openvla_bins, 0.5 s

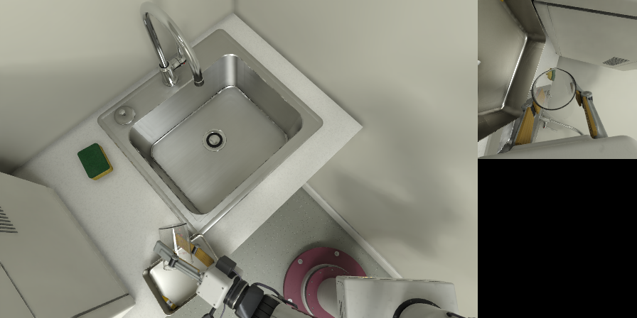R -163 209 691, -82 -45 35, -38 -2 -92, 66. Camera 834, 1 -30 -95

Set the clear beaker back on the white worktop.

132 119 129 65 114 161 107
